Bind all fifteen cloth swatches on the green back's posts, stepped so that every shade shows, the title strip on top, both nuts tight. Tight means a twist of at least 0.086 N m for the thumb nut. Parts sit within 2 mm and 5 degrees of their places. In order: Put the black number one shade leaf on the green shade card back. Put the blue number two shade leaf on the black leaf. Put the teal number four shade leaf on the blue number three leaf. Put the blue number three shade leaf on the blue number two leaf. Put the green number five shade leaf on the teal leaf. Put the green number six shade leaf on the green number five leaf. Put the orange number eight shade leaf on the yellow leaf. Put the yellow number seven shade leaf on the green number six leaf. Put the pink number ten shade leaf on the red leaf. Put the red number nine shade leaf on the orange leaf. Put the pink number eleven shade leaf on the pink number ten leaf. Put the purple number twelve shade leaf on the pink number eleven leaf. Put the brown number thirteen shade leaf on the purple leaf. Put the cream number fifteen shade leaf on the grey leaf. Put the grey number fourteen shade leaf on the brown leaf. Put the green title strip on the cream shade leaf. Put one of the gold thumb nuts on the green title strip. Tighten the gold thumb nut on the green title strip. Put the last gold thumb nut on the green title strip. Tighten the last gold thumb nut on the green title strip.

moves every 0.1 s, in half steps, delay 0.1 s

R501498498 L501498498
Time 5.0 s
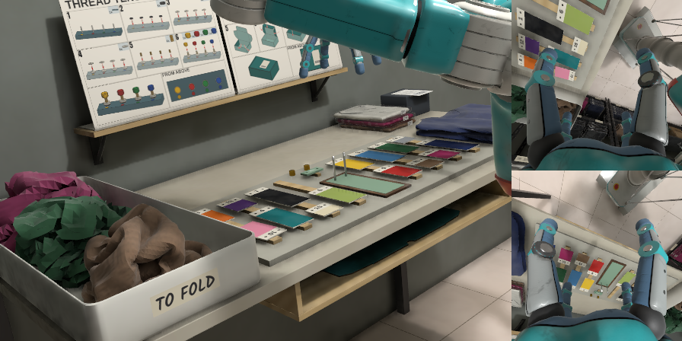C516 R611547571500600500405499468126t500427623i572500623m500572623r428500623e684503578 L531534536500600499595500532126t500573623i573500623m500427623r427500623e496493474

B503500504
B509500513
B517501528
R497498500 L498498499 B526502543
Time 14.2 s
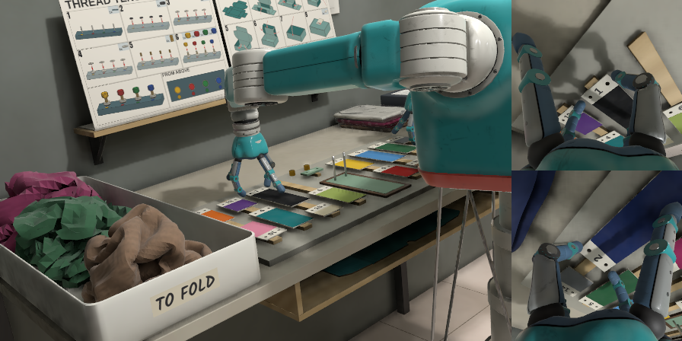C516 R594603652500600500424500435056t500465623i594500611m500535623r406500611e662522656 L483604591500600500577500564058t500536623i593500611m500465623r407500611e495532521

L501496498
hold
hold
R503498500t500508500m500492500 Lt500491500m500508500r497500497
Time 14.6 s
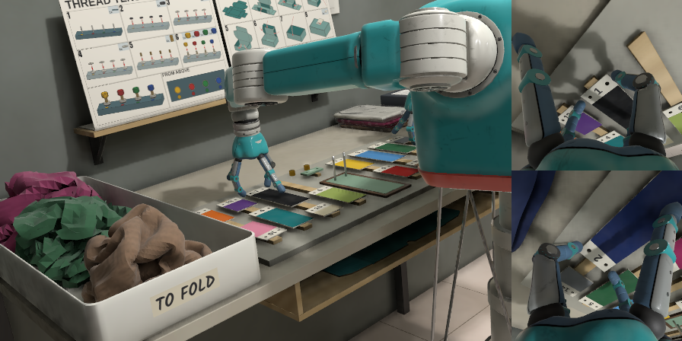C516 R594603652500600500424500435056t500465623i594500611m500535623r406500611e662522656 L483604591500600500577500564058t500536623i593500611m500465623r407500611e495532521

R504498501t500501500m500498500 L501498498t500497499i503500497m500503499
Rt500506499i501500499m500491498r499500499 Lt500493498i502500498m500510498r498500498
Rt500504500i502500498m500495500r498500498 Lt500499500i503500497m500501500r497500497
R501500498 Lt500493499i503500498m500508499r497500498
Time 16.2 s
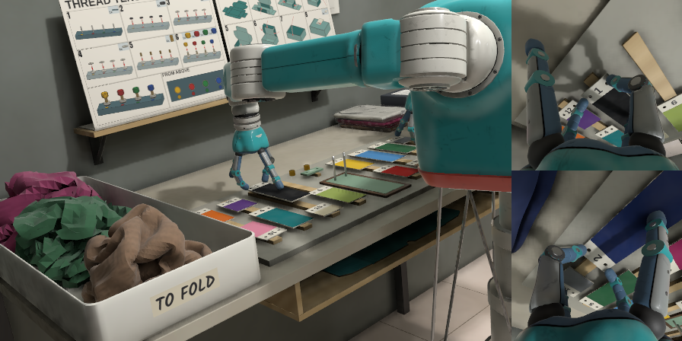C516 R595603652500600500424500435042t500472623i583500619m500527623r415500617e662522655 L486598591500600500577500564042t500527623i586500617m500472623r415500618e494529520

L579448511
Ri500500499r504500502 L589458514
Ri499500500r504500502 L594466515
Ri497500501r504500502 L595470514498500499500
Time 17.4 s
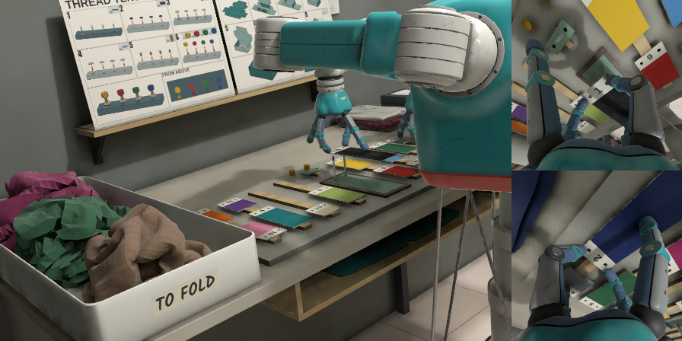C516 R595603652500600500424500435042t500472623i576500622m500527623r423500621e662522655 L533588599500600500577500564042t500527623i586500617m500472623r415500618e506521532

hold
hold
hold
hold
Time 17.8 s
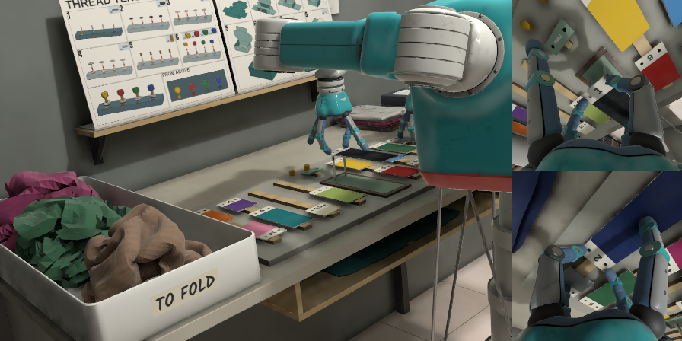C516 R595603652500600500424500435042t500472623i576500622m500527623r424500621e662522655 L533588599500600500577500564042t500527623i586500617m500472623r415500618e506521532

hold
hold
hold
L500500503
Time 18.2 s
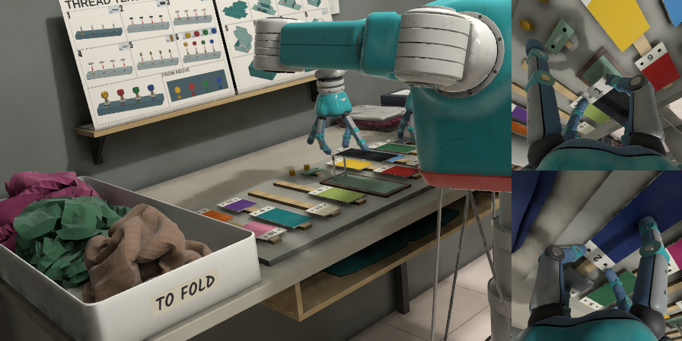C516 R595603652500600500424500435042t500472623i576500622m500527623r424500621e662522655 L533588599500600500577500564042t500527623i586500617m500472623r415500618e506521532

L500502503
L500504500
L500504500
hold
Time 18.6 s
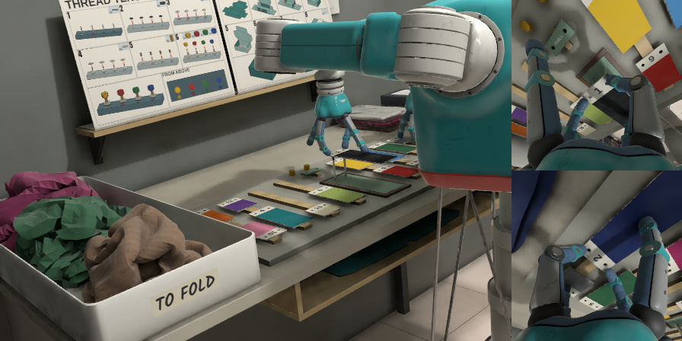C516 R595603652500600500424500435042t500472623i576500622m500527623r424500621e662522655 L532589599500600500577500564042t500527623i586500617m500472623r415500618e506522533

L501502498
L501502498
hold
hold
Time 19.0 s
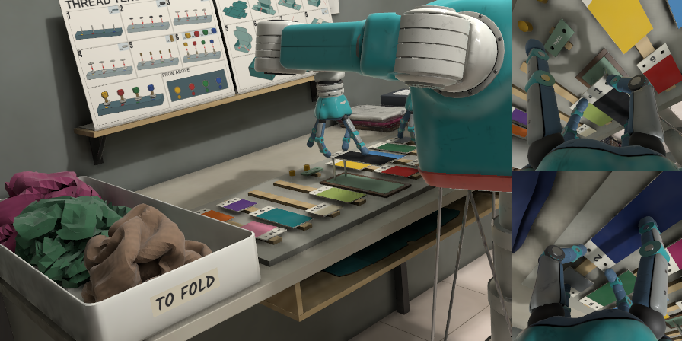C516 R595603652500600500424500435042t500472623i576500622m500527623r424500621e662522655 L532590599500600500577500564042t500527623i586500617m500472623r415500618e506522533

L501500498
L501502498
L500504497
L503504500
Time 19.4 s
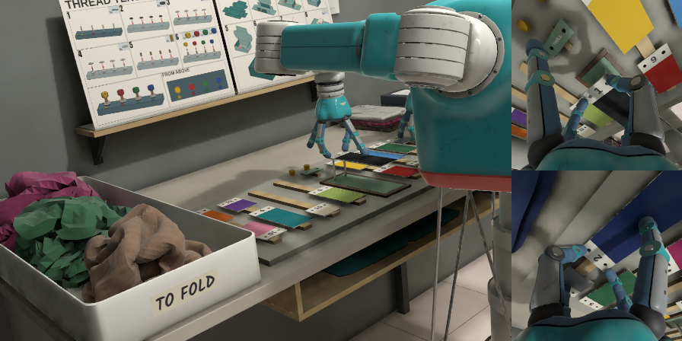C516 R595603652500600500424500435042t500472623i576500622m500527623r424500621e662522655 L532591599500600500577500564042t500527623i586500617m500472623r415500618e506523533

L503504503
L500504503
L497502500
L500500497
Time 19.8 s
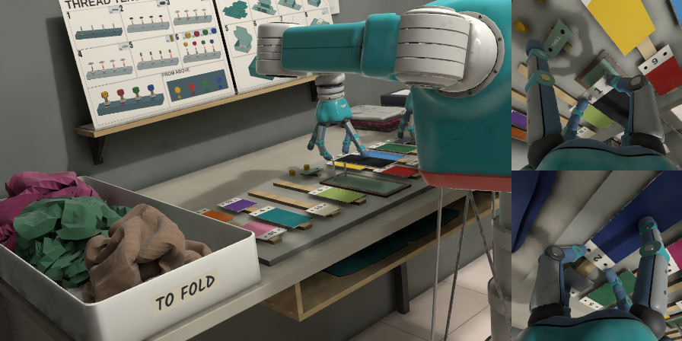C516 R595603652500600500424500435042t500472623i576500622m500527623r424500621e662522655 L532592599500600500577500564042t500527623i586500617m500472623r415500618e507523533

L504502495
hold
L500500500
hold
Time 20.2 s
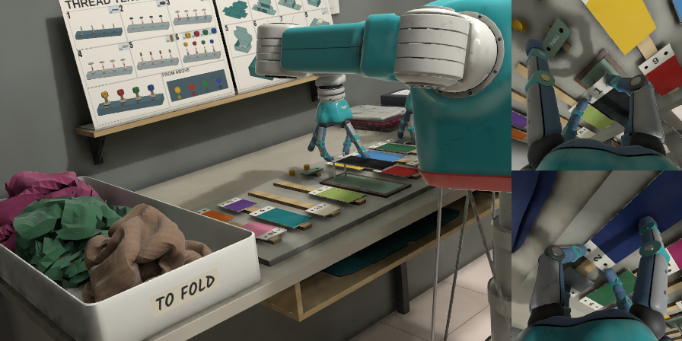C516 R595603652500600500424500435042t500472623i576500622m500527623r424500621e662522655 L532593599500600500577500564042t500527623i586500617m500472623r415500618e507524533

hold
hold
L500510500
L500526500
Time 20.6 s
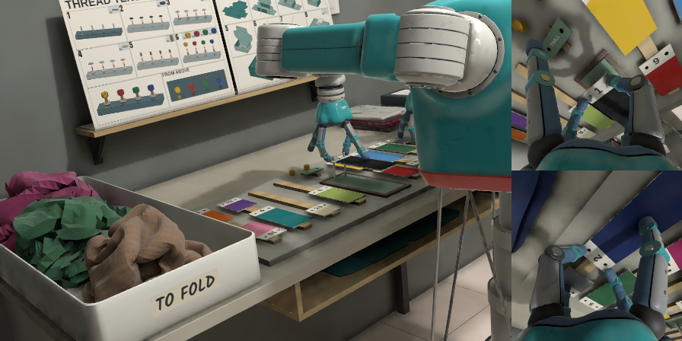C516 R595603652500600500424500435042t500472623i576500622m500527623r424500621e662522655 L532594599500600500577500564042t500527623i586500617m500472623r415500618e507524533

L500538500
L500542500
L501534498
L501522498
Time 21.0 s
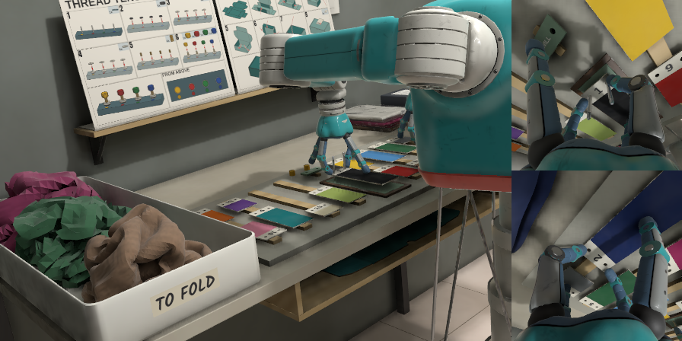C516 R595603652500600500424500435042t500472623i576500622m500527623r424500621e662522655 L532602599500600500577500564042t500527623i586500617m500472623r415500618e508529533

L500512500
L500502500
hold
hold
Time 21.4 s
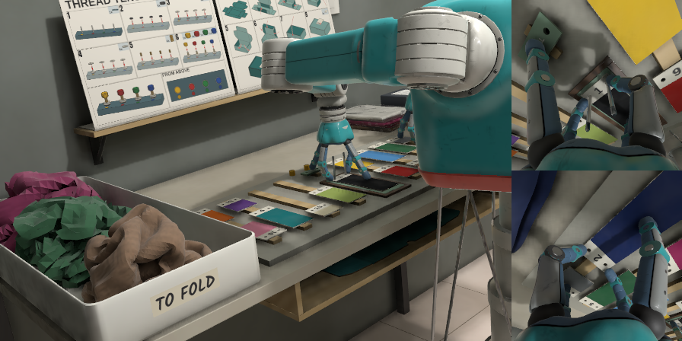C516 R595603652500600500424500435042t500472623i576500622m500527623r424500621e662522655 L532604599500600500577500564042t500527623i586500617m500472623r415500618e508530534

R500480497 Lt500488496m500517494r499500499
R494460492 Lt500496498i504500497m500507497r496500497
R467452470 Lt500505500i507500495m500497500r493500495
R441456449 L501494498t500508500m500493500r492500494
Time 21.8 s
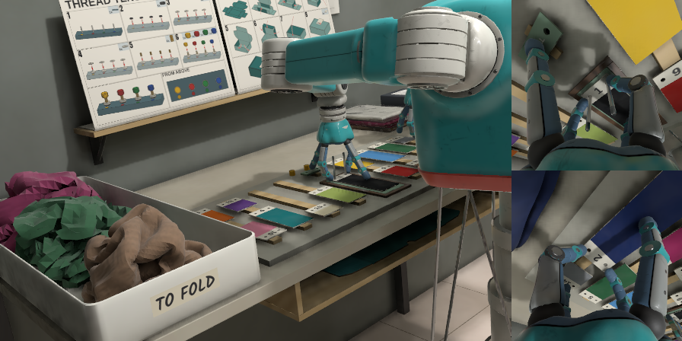C516 R592597649500600500424500435042t500472623i576500622m500527623r424500621e661520656 L532604599500600500577500564042t500528622i588500616m500472622r414500617e508530534

R426466436 L501478498t500509501m500491501
R420474431 L501454498t500505501i503500497m500494501
R419478428500498503500 L501430498i503500497r497500497
R419480428 L498420496i503500497r497500497
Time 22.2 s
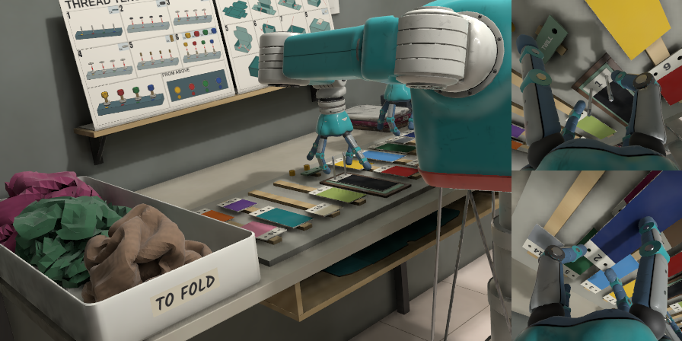C516 R575591635500600500424500435042t500472623i576500622m500527623r424500621e643524658 L532595599500600500577500564058t500536623i590500613m500465623r410500614e507525533

R418480429 L479434478i503500497r496500497
R417478431e398506485 L456458456
R418478429500498500500e399498478 L436482439i504500497r497500497
R419480428 L430500431r497500497
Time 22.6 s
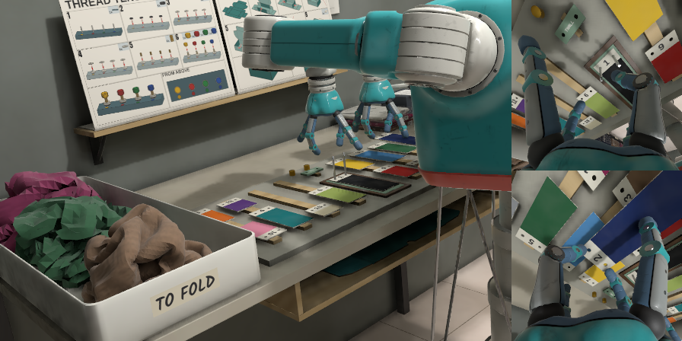C516 R557587619500600500425500434042t500472623i576500622m500527623r424500621e620525655 L523586591500600500577500564058t500536624i590500614m500465623r408500612e498518524

R421486429 L428512430r497500497
R420488431 L428514433i503500497r497500497
R424490435 L430516431i503500497
R430494440 L428514430i503500497
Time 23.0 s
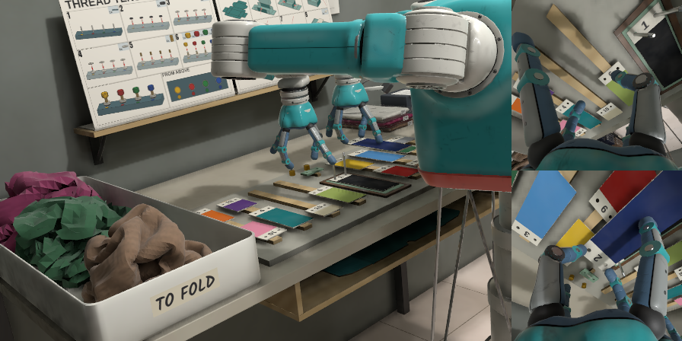C516 R539585604500600500425500434042t500472623i576500622m500527623r424500621e599527646 L507589576500600500577500564058t500536624i593500611m500465623r409500613e486519508

R452506458 L427514432i502500498
R475514477 L428516433
R492510491 L436518436500502503500e478500432
L444522446i502500498e485500443
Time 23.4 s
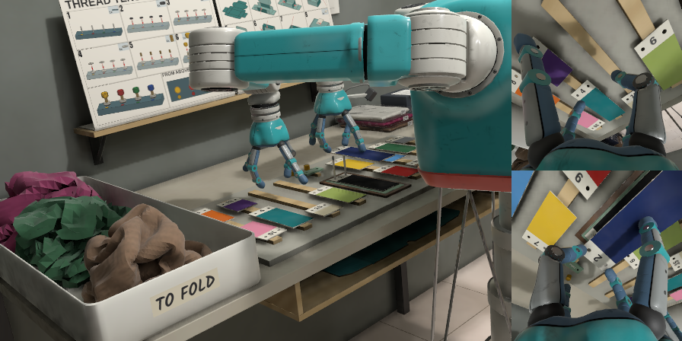C516 R532587598500600500425500434042t500472623i576500622m500527623r424500621e592529640 L492593561500600500577500564058t500536624i592500612m500465623r409500613e480520492

L464522465500500500500i504500496
L483524483
L495518493
L498508499
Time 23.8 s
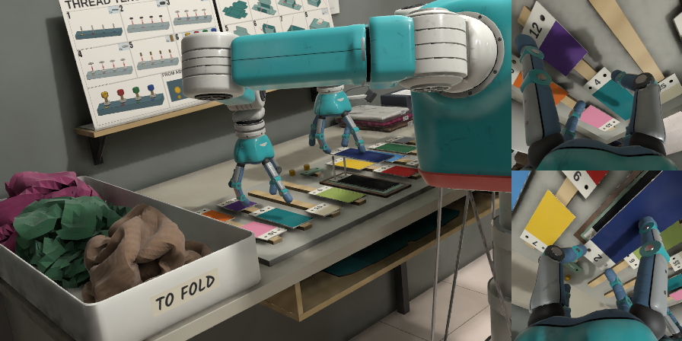C516 R532587598500600500425500434042t500472623i576500622m500527623r424500621e592529640 L486599556500600500577500564058t500536624i592500612m500465623r409500613e479522487

hold
L503498500
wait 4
R500500500
R499504502
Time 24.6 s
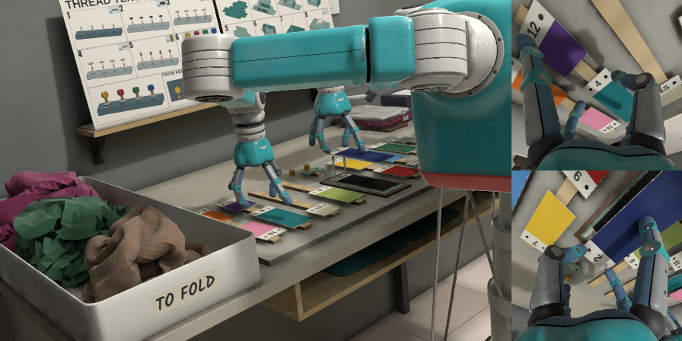C516 R532587598500600500425500434042t500472623i576500622m500527623r424500621e592529640 L486599556500600500577500564058t500536624i592500612m500465623r409500613e479522488

R497506500
R498504499
R501502498
R503502500
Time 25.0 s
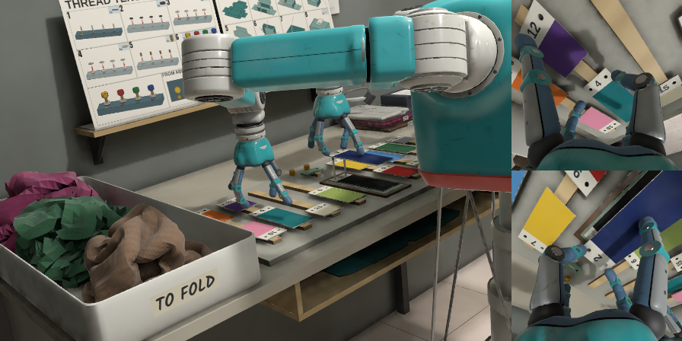C516 R531589598500600500425500434042t500472623i576500622m500527623r424500621e592530640 L486599556500600500577500564058t500536624i592500612m500465623r409500613e479522488

R503502500
hold
R501504498
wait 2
R500502500
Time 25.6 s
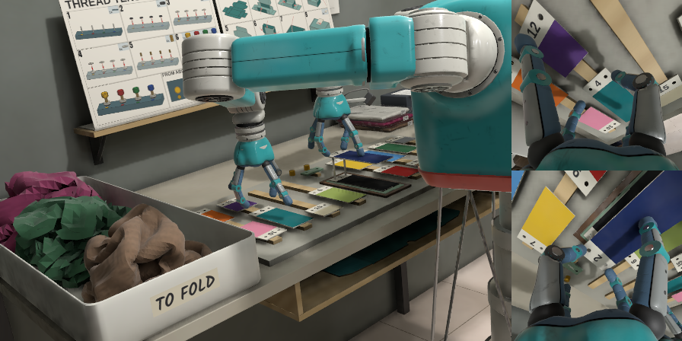C516 R531589598500600500425500434042t500472623i576500622m500527623r424500621e592530640 L486599556500600500577500564058t500536624i592500612m500465623r409500613e479522488

R500500500
hold
R500500497
R503500497
hold
R504500498
R506500499
hold
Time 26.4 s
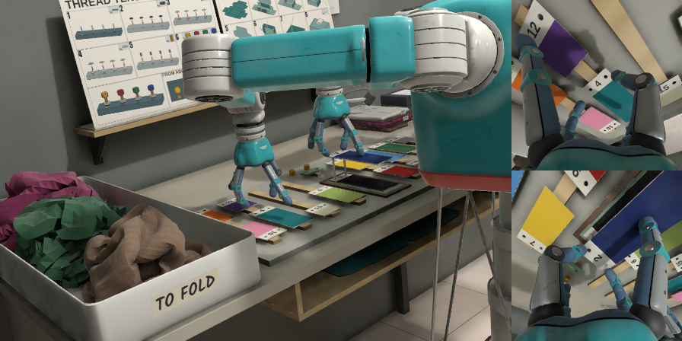C516 R531589598499600500425499434042t500472623i576500622m500527623r424500621e592530640 L486599556500600500577500564058t500536624i592500612m500465623r409500613e479522488

R504498501
R502496501
R500496503
R499498502
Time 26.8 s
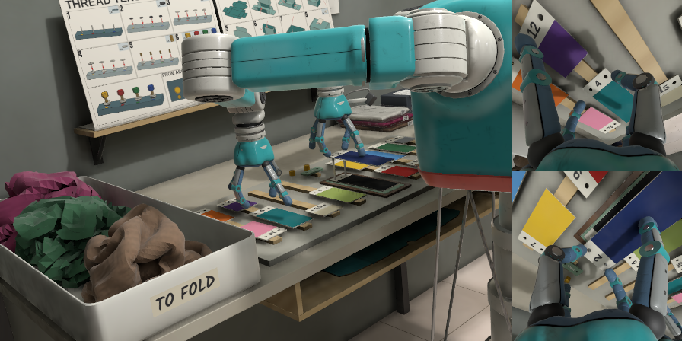C516 R532589599500600500425500434042t500472623i576500622m500527623r424500621e592530640 L486599556500600500577500564058t500536624i592500612m500465623r409500613e479522488

R497498500
hold
R498496499
R500496497
